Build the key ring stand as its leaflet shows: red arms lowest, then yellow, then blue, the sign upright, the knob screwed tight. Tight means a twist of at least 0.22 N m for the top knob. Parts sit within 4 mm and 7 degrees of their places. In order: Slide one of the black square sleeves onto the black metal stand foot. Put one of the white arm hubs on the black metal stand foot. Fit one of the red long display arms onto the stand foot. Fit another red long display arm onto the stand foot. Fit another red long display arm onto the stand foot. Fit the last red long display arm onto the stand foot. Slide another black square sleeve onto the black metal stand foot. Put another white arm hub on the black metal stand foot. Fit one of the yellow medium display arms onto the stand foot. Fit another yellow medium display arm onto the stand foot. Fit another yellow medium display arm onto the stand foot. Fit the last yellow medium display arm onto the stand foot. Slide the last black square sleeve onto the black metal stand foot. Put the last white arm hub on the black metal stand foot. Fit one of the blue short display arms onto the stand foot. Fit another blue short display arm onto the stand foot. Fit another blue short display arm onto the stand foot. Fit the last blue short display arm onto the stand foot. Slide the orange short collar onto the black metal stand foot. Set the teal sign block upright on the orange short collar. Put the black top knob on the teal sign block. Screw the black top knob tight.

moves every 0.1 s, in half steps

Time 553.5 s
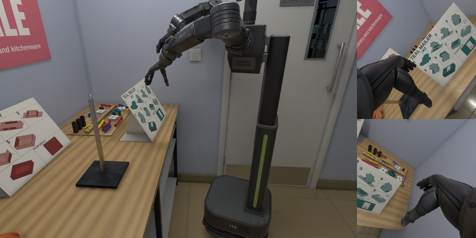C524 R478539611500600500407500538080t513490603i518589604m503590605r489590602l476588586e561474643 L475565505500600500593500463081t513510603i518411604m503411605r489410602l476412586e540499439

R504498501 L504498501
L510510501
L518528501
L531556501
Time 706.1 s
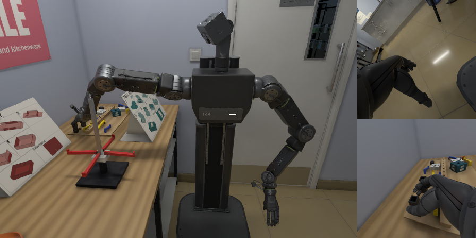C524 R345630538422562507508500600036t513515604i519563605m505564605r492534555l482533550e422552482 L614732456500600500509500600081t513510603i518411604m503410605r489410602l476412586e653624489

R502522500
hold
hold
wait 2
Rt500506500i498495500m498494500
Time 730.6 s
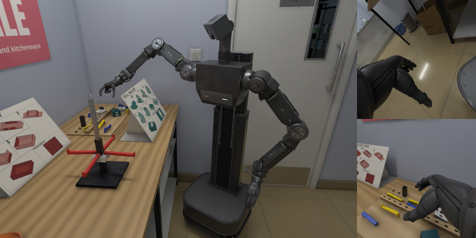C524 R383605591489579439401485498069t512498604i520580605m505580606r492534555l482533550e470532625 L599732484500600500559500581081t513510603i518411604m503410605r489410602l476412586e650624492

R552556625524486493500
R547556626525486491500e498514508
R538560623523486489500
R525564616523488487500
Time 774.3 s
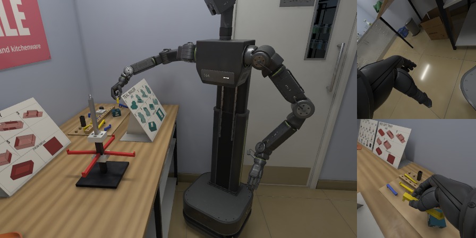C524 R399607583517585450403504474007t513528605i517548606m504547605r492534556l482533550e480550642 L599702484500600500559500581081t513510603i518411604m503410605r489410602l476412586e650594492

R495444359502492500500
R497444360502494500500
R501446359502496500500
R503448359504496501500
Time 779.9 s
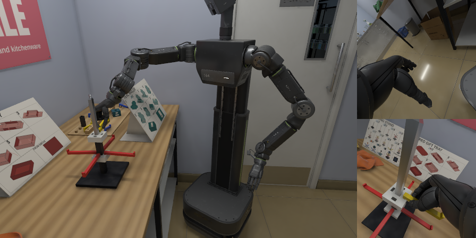C524 R419595449499594465400500502007t513528605i517548606m504547605r492534556l482533550e450539539 L599702484500600500559500581081t513510603i518411604m503410605r489410602l476412586e650594492

hold
Rt499502500i501500500m499500500
Rt500501500i501500500m499500500
Rt500499500i499500500m501500500
Ri499501500m501501500
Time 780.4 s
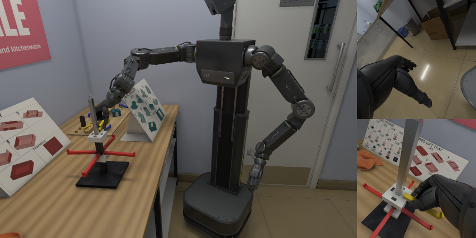C524 R419595449499594465400500502010t513526605i517549606m503549606r492534556l482533550e450539539 L599702484500600500559500581081t513510603i518411604m503410605r489410602l476412586e650594492

Rt500499500i499502500m500502500
R501496504t500498500i500503500m500503500
R500480508t500495500i500505500m500506500e497482505
R500458518t500495499i501506499m501507499
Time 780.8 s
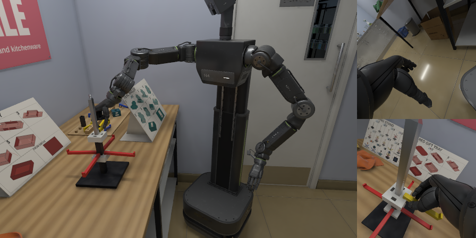C524 R419595449499594465400500502015t513524605i517552606m504552606r492534556l482533550e450539539 L599702484500600500559500581081t513510603i518411604m503410605r489410602l476412586e650594492

R499438531498498500500t500497499i502505499
R496424546498494500500i503503500
R489424567500490498500
R480428588500490498500
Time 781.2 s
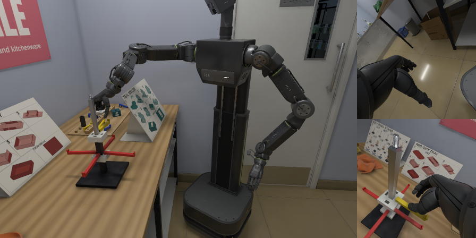C524 R419584455500593464400500499023t513521604i519557605m505557605r492534556l482533550e446533547 L599702484500600500559500581081t513510603i518411604m503410605r489410602l476412586e650594492

R471440610503490497500
R465454627505492497500e472480625
R463470637507494495500e479486629
R464484641509496496500e488490626
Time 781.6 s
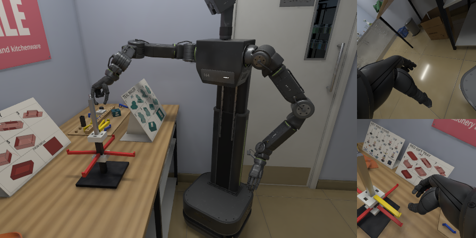C524 R414576474503594466400501495023t513521604i520557606m505557605r492534556l482533550e442529566 L599702484500600500559500581081t513510603i518411604m503410605r489410602l476412586e650594492

R465496644511498496500e495502622
R465506644513498497500
R465512646515500499500
R467520646515502499500
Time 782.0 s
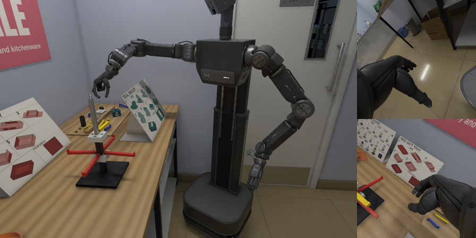C524 R408576496504596472400503494023t513521604i520557606m505557605r492534556l482533550e442530586 L599702484500600500559500581081t513510603i518411604m503410605r489410602l476412586e650594492

R469524645516504500500
R470528643517504498500
R472532641517504498500
R474536642517506498500
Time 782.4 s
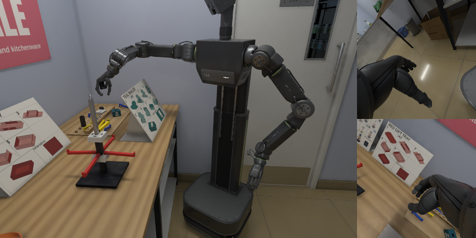C524 R404581519505598479400504496023t513521604i520557606m505557605r492534556l482533550e446534603 L599702484500600500559500581081t513510603i518411604m503410605r489410602l476412586e650594492

R476538640516506500500
R476540640518506500500
R479540639518508500500
R481542639519508498500
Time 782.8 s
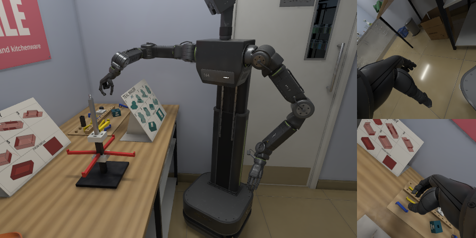C524 R400587542504599488400504500023t513521604i520557606m505557605r492534556l482533550e453538617 L599702484500600500559500581081t513510603i518411604m503410605r489410602l476412586e650594492

R483544638521510499500e549522564
R483546638520510501500
R485546636520510501500
R485548636520510501500
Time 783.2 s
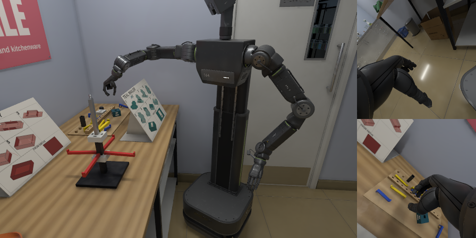C524 R397595564505600499400505505023t513521604i520557606m505557605r492534556l482533550e460541627 L599702484500600500559500581081t513510603i518411604m503410605r489410602l476412586e650594492

R487546637521512499500
R489546637523512499500
R491544637523512499500
R493544638522514501500e540506534
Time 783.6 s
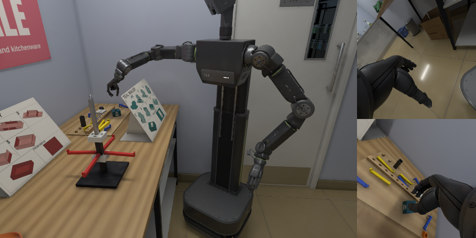C524 R395602587506599510401505512023t513521604i520557606m505557605r492534556l482533550e467542634 L599702484500600500559500581081t513510603i518411604m503410605r489410602l476412586e650594492

R493540640522514501500e535506528
R495538638522516501500e530506523
R496534636525516499500e528502521
R496528633523516499500
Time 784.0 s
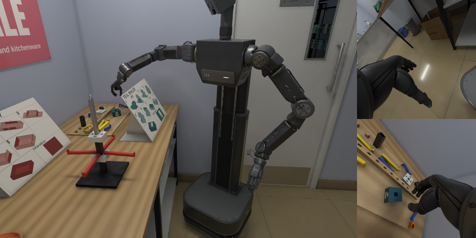C524 R394609609507597521402503521023t513521604i520557606m505557605r492534556l482533550e473543638 L599702484500600500559500581081t513510603i518411604m503410605r489410602l476412586e650594492

R500520619520516501500
R501512605518514500500
R502506582514512501500
R500502562512508501500
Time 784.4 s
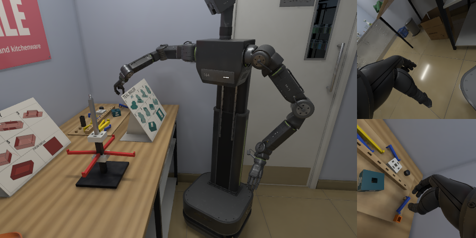C524 R394612627510595530404501529023t513521604i520557606m505557605r492534556l482533550e476542640 L599702484500600500559500581081t513510603i518411604m503410605r489410602l476412586e650594492

R502500537
R502500519
hold
R502498502
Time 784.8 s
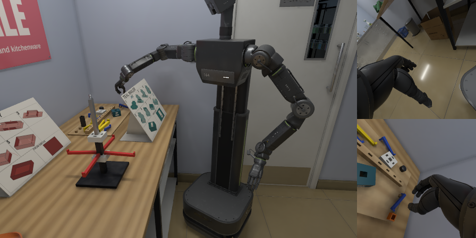C524 R394612632510594533405500530023t513521604i520557606m505557605r492534556l482533550e476542640 L599702484500600500559500581081t513510603i518411604m503410605r489410602l476412586e650594492

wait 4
R501498496
hold
hold
R503498497
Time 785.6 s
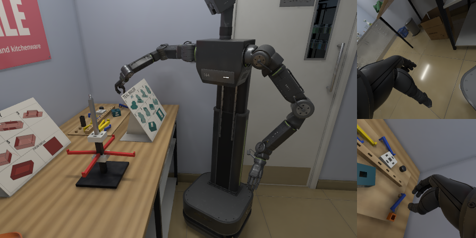C524 R394612632510594533405500530023t513521604i520557606m505557605r492534556l482533550e476542640 L599702484500600500559500581081t513510603i518411604m503410605r489410602l476412586e650594492

hold
R502498498
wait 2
B504501505
B515505519
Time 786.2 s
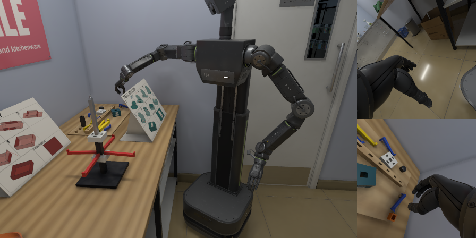C524 R394612631510594533405500530023t513521604i520557606m505557605r492534556l482533550e475542639 L600702484500600500559500581081t513510603i518411604m503410605r489410602l476412586e650594492

B528511536
B539515550
B544517556
B543517554
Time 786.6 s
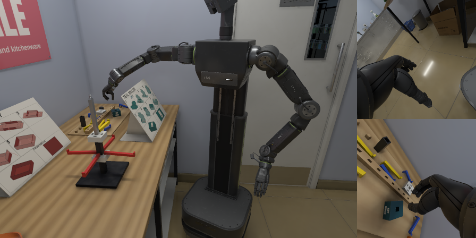C524 R381612589505594534401500516023t513521604i520557606m505557605r492534556l482533550e461542609 L605702472500600500547500588081t513510603i518411604m503410605r489410602l476412586e654594487

B535514544
B521508528
hold
hold
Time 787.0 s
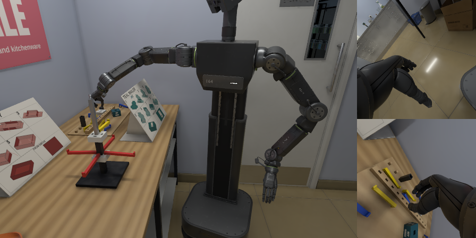C524 R377611560502594535400499507023t513521604i520557606m505557605r492534556l482533550e455542589 L611703465500600501539499592081t513510603i518411604m503410605r489410602l476412586e658594485

hold
hold
hold
hold
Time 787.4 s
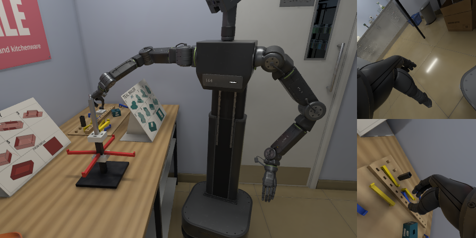C524 R377612562502594535400500508023t513521604i520557606m505557605r492534556l482533550e454542589 L610702466500600500539500592081t513510603i518411604m503410605r489410602l476412586e658594485

hold
hold
hold
hold
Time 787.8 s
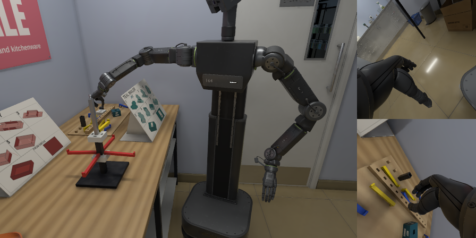C524 R377612562502594535400500508023t513521604i520557606m505557605r492534556l482533550e454542589 L610702466500600500539500592081t513510603i518411604m503410605r489410602l476412586e658594485

hold
R502514501
R501532503
R501550503500502500500
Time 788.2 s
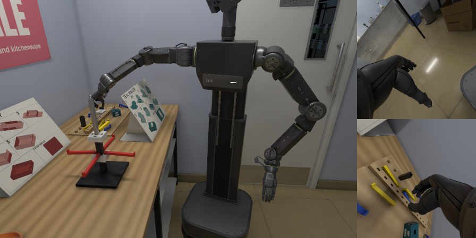C524 R377614563502594535400500508023t513521604i520557606m505557605r492534556l482533550e454542588 L610702466500600500539500592081t513510603i518411604m503410605r489410602l476412586e658594485

R501558503
R501554503500502500500
R501542503
R501526503
